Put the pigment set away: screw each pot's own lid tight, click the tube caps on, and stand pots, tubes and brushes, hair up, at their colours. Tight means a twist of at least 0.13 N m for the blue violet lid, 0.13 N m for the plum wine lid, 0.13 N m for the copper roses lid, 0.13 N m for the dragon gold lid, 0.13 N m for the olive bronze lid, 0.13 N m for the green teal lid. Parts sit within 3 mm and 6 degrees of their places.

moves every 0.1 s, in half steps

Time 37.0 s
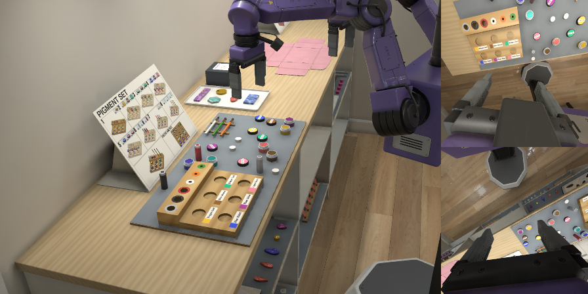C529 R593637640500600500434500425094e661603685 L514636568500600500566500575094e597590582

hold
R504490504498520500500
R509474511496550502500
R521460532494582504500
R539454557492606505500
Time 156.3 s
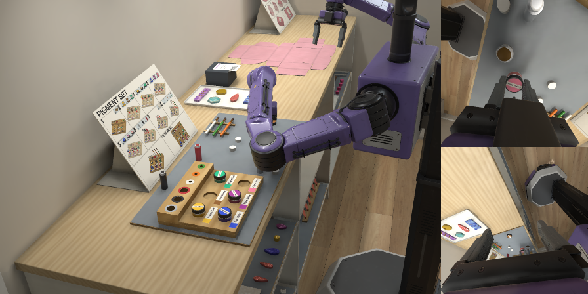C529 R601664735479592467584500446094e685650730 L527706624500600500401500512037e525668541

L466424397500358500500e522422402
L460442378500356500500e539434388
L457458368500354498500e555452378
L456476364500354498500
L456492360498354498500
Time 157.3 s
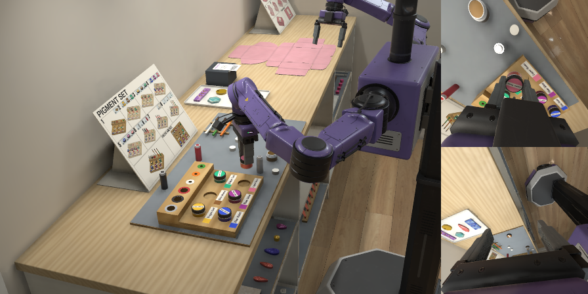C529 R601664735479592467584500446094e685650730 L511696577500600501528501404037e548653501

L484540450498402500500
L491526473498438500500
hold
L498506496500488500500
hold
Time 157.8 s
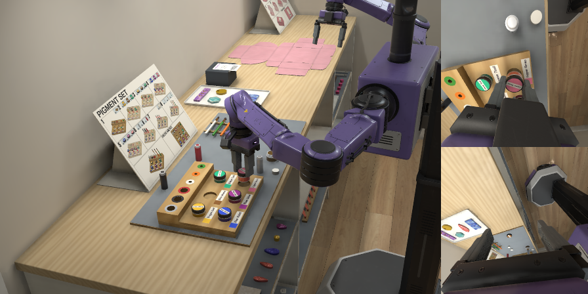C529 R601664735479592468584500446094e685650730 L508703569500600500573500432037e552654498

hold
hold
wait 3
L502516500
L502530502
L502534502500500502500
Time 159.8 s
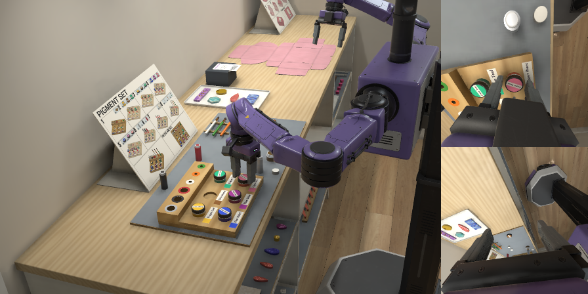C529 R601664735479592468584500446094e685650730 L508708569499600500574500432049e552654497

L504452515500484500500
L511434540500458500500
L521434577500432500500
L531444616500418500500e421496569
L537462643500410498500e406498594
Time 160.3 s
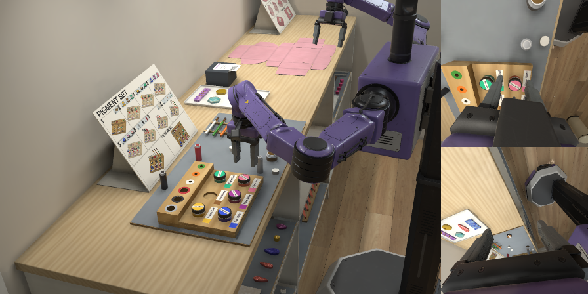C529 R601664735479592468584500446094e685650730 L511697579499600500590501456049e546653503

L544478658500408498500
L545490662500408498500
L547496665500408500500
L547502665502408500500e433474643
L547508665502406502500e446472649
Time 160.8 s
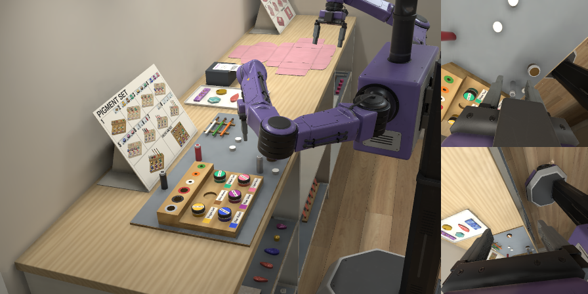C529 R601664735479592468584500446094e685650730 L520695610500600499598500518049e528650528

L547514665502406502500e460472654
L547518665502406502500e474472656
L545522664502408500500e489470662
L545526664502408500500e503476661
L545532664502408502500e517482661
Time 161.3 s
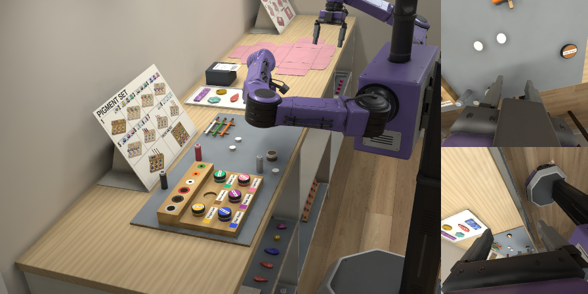C529 R601664735479592468584500446094e685650730 L529698643500600499569501573049e523644560

L545538662502406502500e531490661
L540542652504406502500e541496648
L535546631504406502500e546502626
L526544602504410502500e543504600
L518536573504416502500e534502568
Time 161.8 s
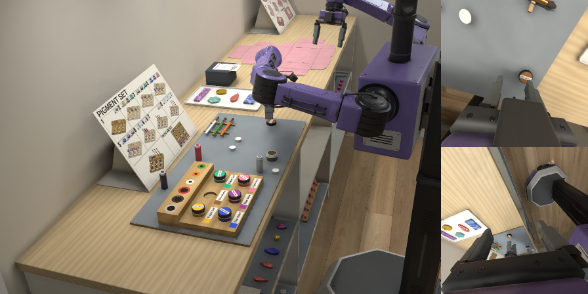C529 R601664735479592468584500446094e685650730 L537705669500600498518502598049e531643589

L509526545504434502500
hold
L499508508502480500500
hold
hold
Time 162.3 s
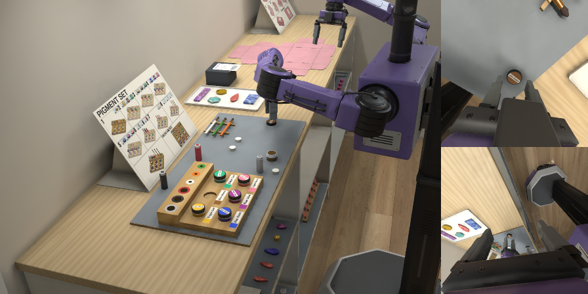C529 R601664735479592468584500446094e685650730 L539709677500600499483501599049e534643594

hold
hold
L500512500
L500524500
L500534500
L500538500
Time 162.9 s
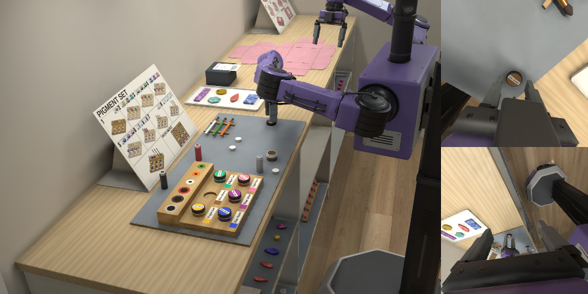C529 R601664735479592468584500446094e685650730 L539712677500600500482500598049e534644594

L500532500
L500524498
L500514500
hold
hold
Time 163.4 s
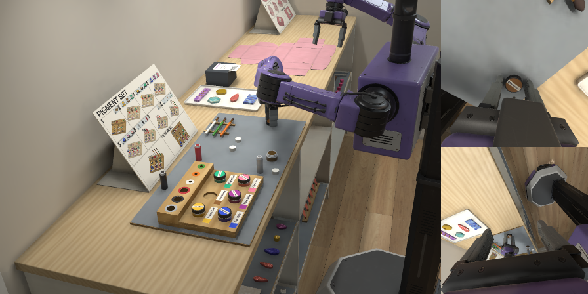C529 R601664735479592468584500446094e685650730 L539717677500600500483500598049e534646595

hold
L500500498500500500460
L500500498500500500460
L500500500502500500463
hold
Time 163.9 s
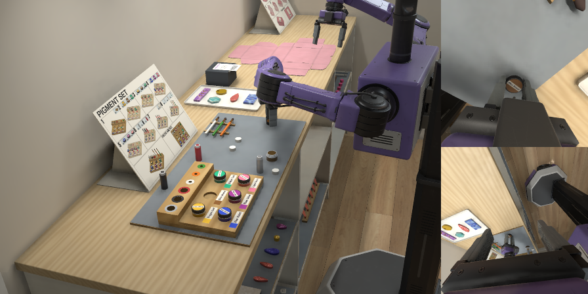C529 R601664735479592467584500446094e685650730 L539717677500600500483500598037e534646595

L500496500
L501480494500498500500e496496496
L500462486500496500500
L497442461
L496430435500496500500
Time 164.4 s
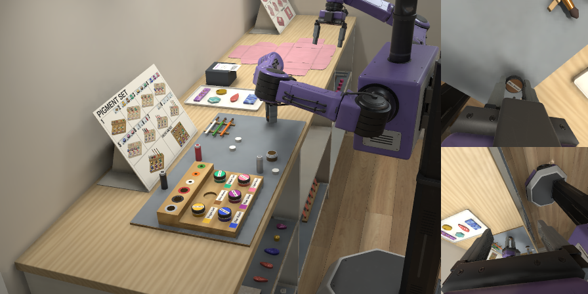C529 R601664735479592467584500446094e685650730 L539711674500600501481499598037e533643592

L491430402498494500500e469448406
L490440380498494500500e467456385
L490454364498494498500e469466369
L491468356498494498500e476476362
L491480352498494498500e485484355
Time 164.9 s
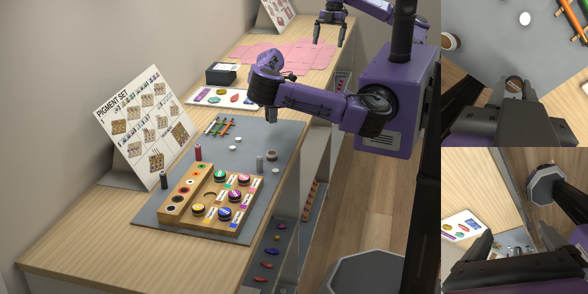C529 R601664735479592467584500446094e685650730 L536701650500600501477498597037e526635569

L491490352496494500500e495492356
L492498350496494500500e505500356
L491504352496494500500e513512355
L492512362498494498500
L492520378498494498500
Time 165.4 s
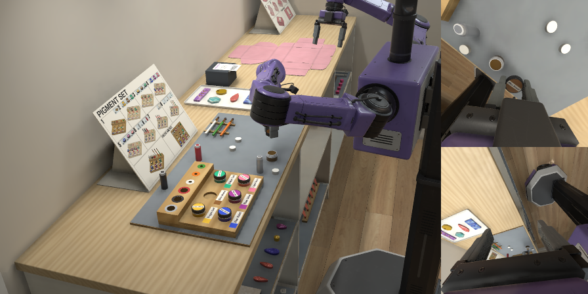C529 R601664735479592467584500446094e685650730 L534701624499600501474499596037e527635540

L495522407498494500500
L498520435498494500500
L498514464
hold
hold
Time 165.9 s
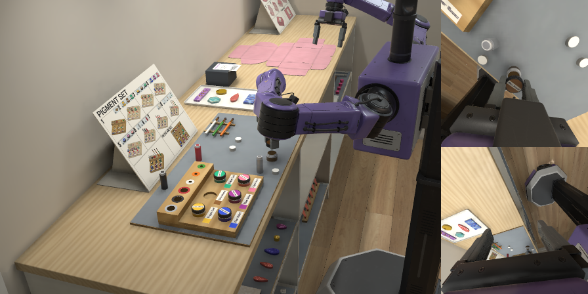C529 R601664735479592467584500446094e685650730 L533704611500600500470500595037e530638528

hold
L500500498
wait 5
L500512500500500498500
L500524500502500496500
L500534500
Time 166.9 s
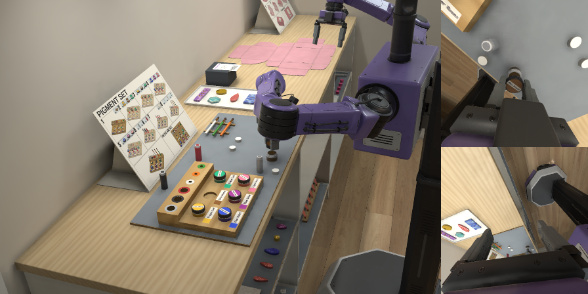C529 R601664735479592468584500446094e685650730 L533706611501600500470500596037e530639527

L500536500
L500534498e496522500
L500530500500504500500
L500524500500530500500
L500518500502564500500
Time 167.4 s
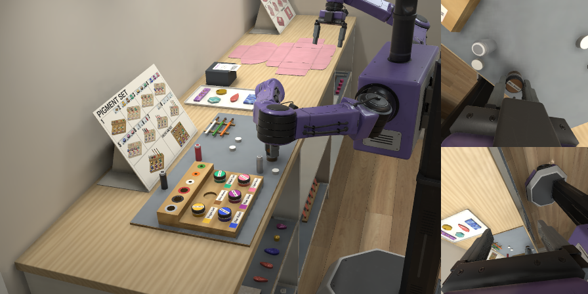C529 R601664735479592468584500446094e685650730 L533712611502600501472499596037e529643527

L500512500502600500500e498520502
L500510500500628500500e496526500
L500510500500644500500e496528504
L500510500500650498500e496526504
L500510500500652498500e496528502
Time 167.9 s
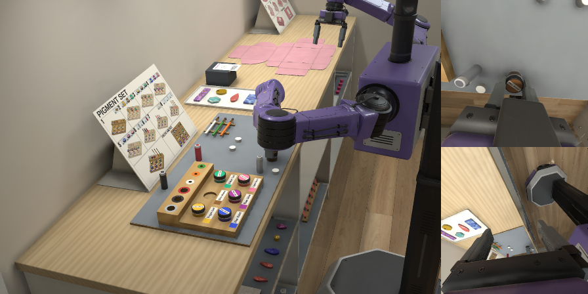C529 R601664735479592468584500446094e685650730 L533712611501600500553499585037e529646527

L500510500500654500500e496528502
L500510500500654500500e497524506
L500510500500656500500e498522502
L500510500500656500500e498528500
L500510500500656500500e500528504
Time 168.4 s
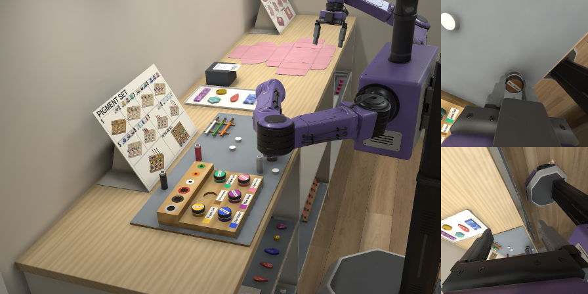C529 R601664735479592468584500446094e685650730 L533712611500600499600500496037e528651528

L500510500500654498500e498528500
L500510500498654498500e500528500
L500510500500654500500e502526500
L500510500500656500500e502528498
L500510500500654500500e502526496
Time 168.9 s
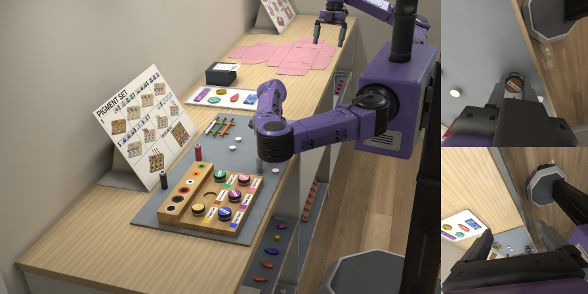C529 R601664735479592468584500446094e685650730 L533712611498600499546499411037e528655528

L500510500500654500500e504530496
L500510500500654498500e504530496
L500510500500656498500e505528495
L500510500500656498500e505526495
L500510500500656500500e505524495
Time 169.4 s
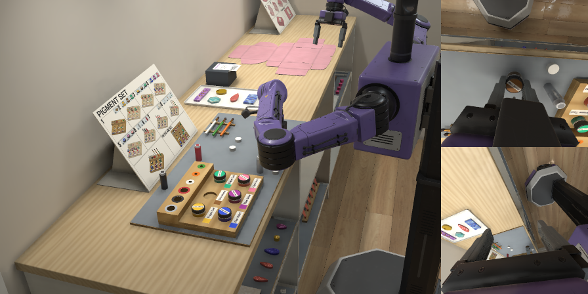C529 R601664735479592468584500446094e685650730 L533713611498600500455499411037e529660527

L500508500500654500500e505524493
L500506500500654500500e505524495
L500504500500646498500
L500502500500632498500e504522498
L500502500500594500500
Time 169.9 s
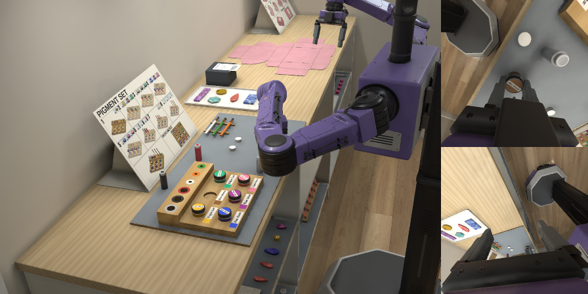C529 R601664735479592468584500446094e685650730 L533713611499600502400499502037e530664526

L500502500500554500510
L500502500500524500507
hold
hold
L500496500500496500500
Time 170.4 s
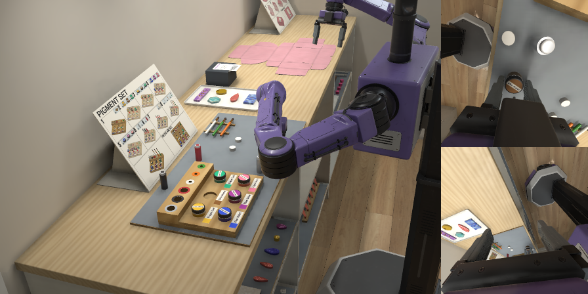C529 R601664735479592468584500446094e685650730 L533713611500600502403499525044e530665526

L500484500498466500500
L500472498496432500500
L500474498496400498500e494470503
L500484500498378498472e496472502
L500494500498366500500e496478500
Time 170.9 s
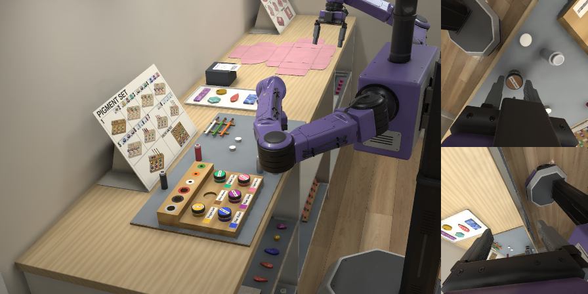C529 R601664735479592467584500446094e685650730 L533709611500600500402500480032e529661527

L500498500498362500500
L500500500500360500500
L500498500500360500500e500478498
L500500500500358500500
L500500500500358500500
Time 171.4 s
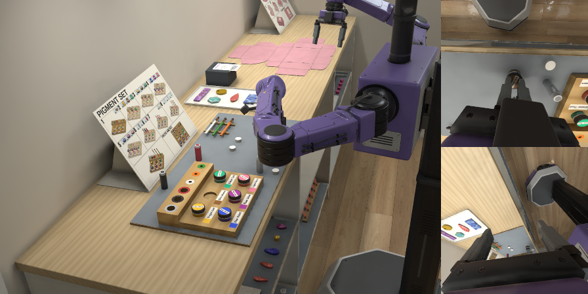C529 R601664735479592468584500446094e685650730 L533709611500600500460500408016e529656527

L500500500500358500500e500480500
L500500500500360500500
L500500500500360500500
L500500498498360500500e500482502
L500502498498358500500
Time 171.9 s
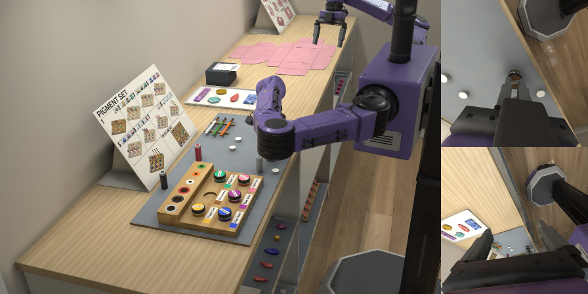C529 R601664735479592467584500446094e685650730 L533709611500600500545500410016e529652527

L500506500498370500500
L500512500500422500500
L500516500500484500500
L500514500500540500500e498516496
L500514500500576500500e498524500
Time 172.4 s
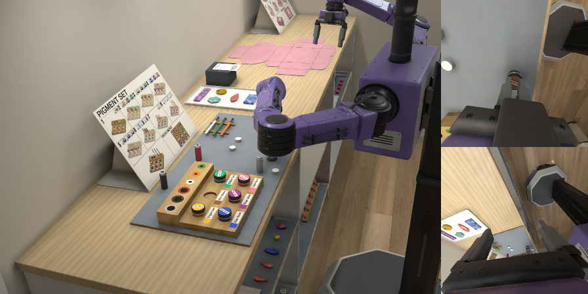C529 R601664735479592468584500446094e685650730 L533710611500600500585500447016e529650527

L500516500500608498500e502530498
L500518500500632498500e498528498
L500520500500648498500e502532500
L500522500500656500500e500530498
L500526498500658500500e502532500
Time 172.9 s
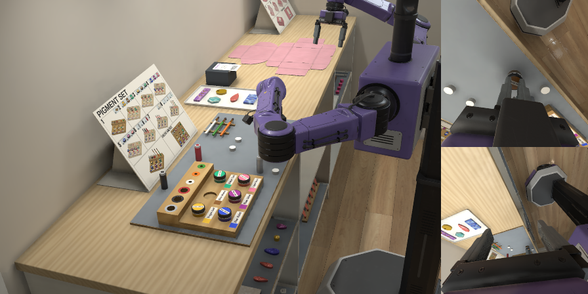C529 R602664735479592468584500446094e685650730 L533710611499600500516500401016e528654527

L500528498498658498500e502536502
L500528498498658498500e502536500
L500528498498660498500e502532500
L500528498500660498500e504536498
L500528498498660498500e504538500
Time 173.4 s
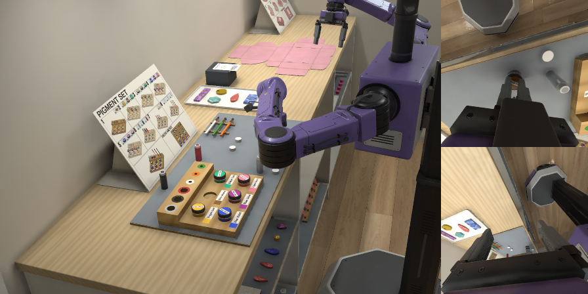C529 R602664735479592468584500446094e685650730 L533710611499600500428499431016e529659527

L500528498498660498500
L500526498498652498500
L498526498498612498500
hold
L498526498498530498500
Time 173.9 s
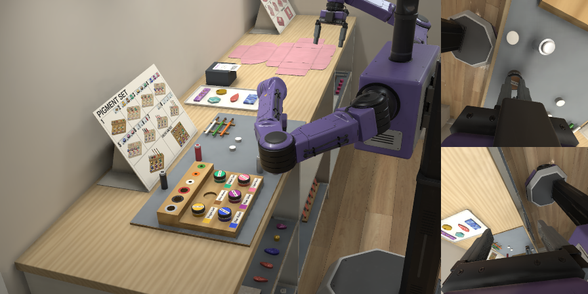C529 R602664735479592468584500446094e685650730 L533710611499600500402499521016e529662527

hold
hold
hold
L498510498
L498494498498500498500
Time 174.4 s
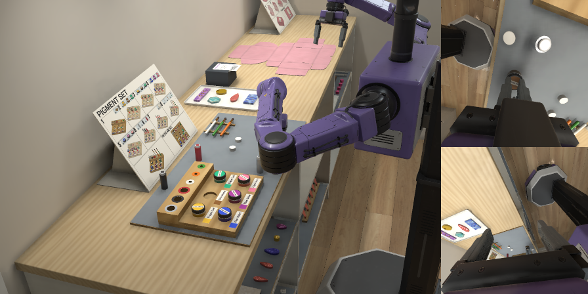C529 R602664735479592468584500446094e685650730 L533710611499600500403499525016e529662527

L498492500500488498500
L498492500500476498531e500500502
L500494500500476500500e500502504
L502496500
hold
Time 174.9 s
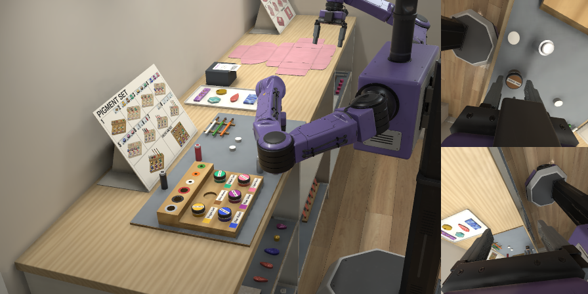C529 R601664735479592468584500446094e685650730 L533709611500600500401500514047e529662527

L500502500
L500512500
L500522500
L500520500
L500514500500500500460
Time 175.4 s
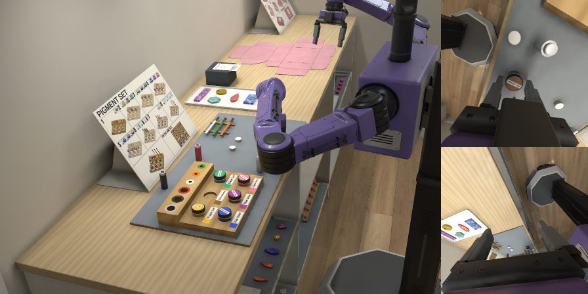C529 R601664735479592468584500446094e685650730 L533712611500600500401500514047e529663527

L500506500500500500460
L500502500500500500460
L500502500500500500490
L500498500500500500490
L500482500500500500490
L500460500
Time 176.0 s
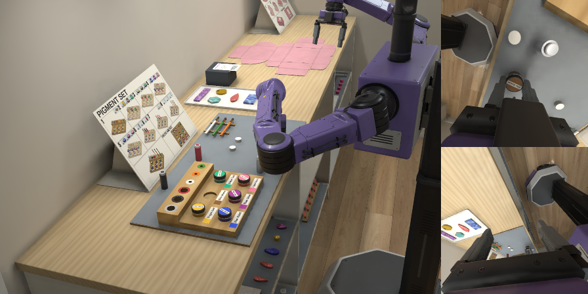C529 R601664735479592468584500446094e685650730 L533712611500600500401500514037e529663527

L500426500
L495402493500496500500
L470400466500470500500
L440412432500440500500e529456443
L413440401500418500500
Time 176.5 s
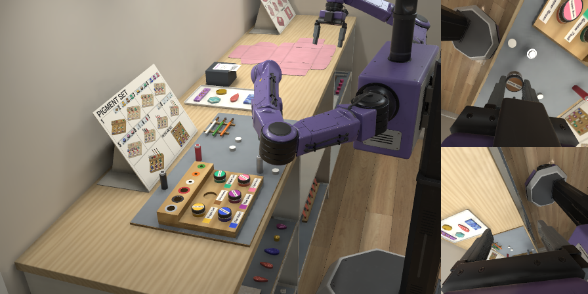C529 R601664735479592467584500446094e685650730 L529695607500600500400500501037e530654524

L397464383500408498500
L390484374498402500500
L386498372498400500500
L386510370498400500500
L386520370498400500500
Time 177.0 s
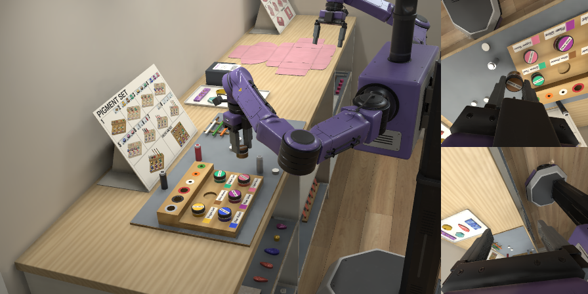C529 R601664735479592467584500446094e685650730 L508691584500600500420501440037e541652508

L386530370498402502500
L388538372498400502500
L403544386498402502500
L418548406498402502500
L442544431498408502500
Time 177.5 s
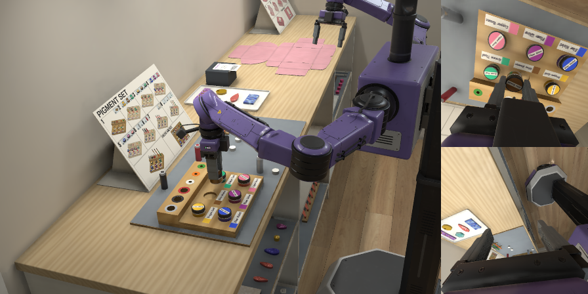C529 R601664735479592468584500446094e685650730 L486699559501600500482500402037e546653502

L461538455498420502500
L479526475500444502500
hold
hold
hold
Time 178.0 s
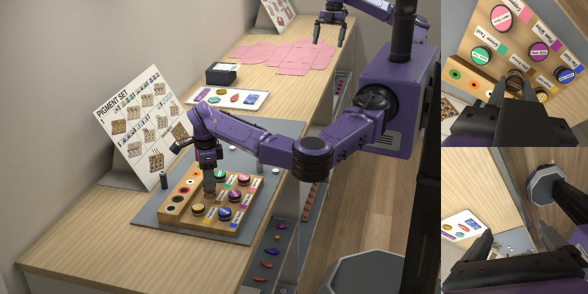C529 R601664735479592468584500446094e685650730 L482703555500600500512500401037e547653502

hold
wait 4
L500516498
L498530498
L498534498
L500528500
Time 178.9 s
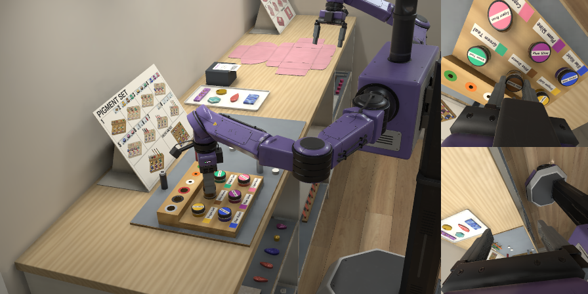C529 R601664735479592468584500446094e685650730 L482706555500600500512500401037e547654502

L500518500
hold
hold
L500500500
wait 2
L500500500500500500512
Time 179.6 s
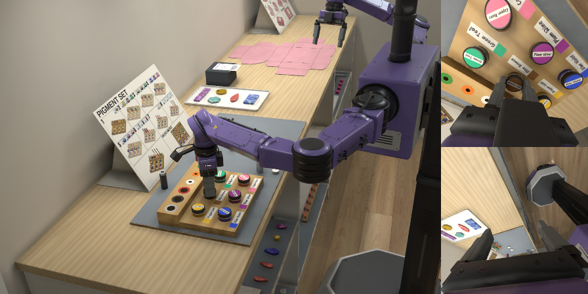C529 R601664735479592468584500446094e685650730 L482709555500600500512500401037e547654502

hold
hold
hold
L500490500
L500470500
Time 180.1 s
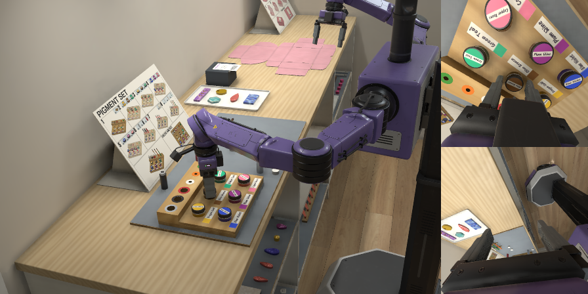C529 R601664735479592468584500446094e685650730 L482708555500600500512500401049e547654502

L502442502
L504412502e496494504
L524398515500500500485e496492502
L554402537
L586418558
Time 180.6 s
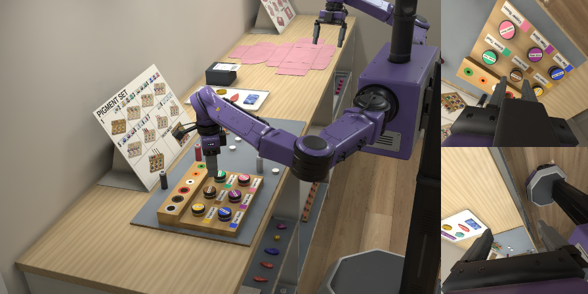C529 R601664735479592468584500446094e685650730 L487691558500600501513501401034e547653502

L610442573
L623466581
L629490586498500498500
L631512586
L629530584
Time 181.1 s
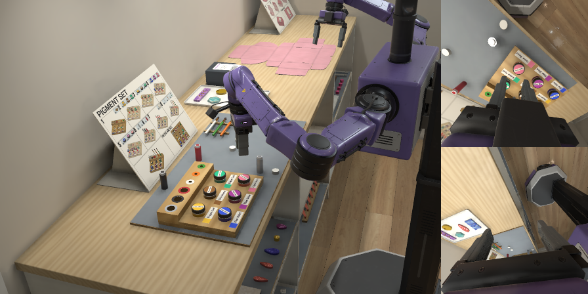C529 R601664735479592468584500446094e685650730 L508686572499600500513500401034e548651501

L625552581
L618572574
L601588564e476514519
L580596552e478520520
L556588537e482520516
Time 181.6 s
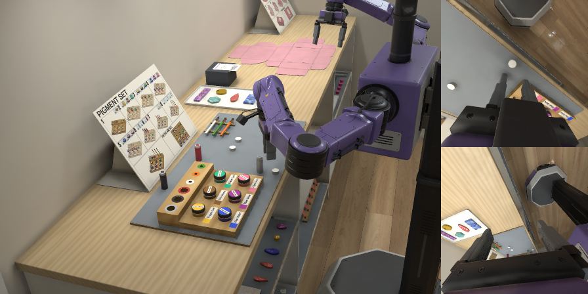C529 R601664735479592468584500446094e685650730 L531701587500600499513499401034e544652504

L538572523e487516511
L523548513e495512505
hold
L506512503
hold
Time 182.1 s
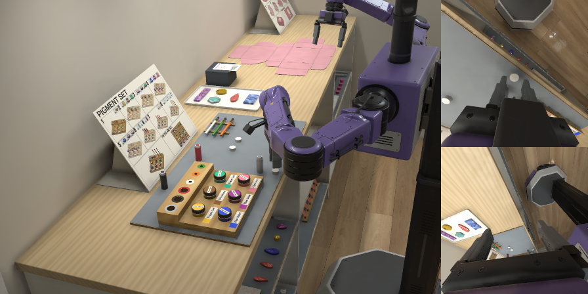C529 R601664735479592468584500446094e685650730 L534709589500600500513500401034e543655506

hold
hold
hold
L500512500
L500524500
L500534500
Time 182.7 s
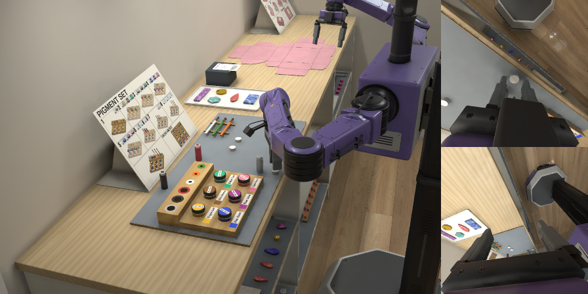C529 R601664735479592468584500446094e685650730 L534711589500600500513500401034e543655506

L500536500
L500532500
L500524500
L500514500
hold
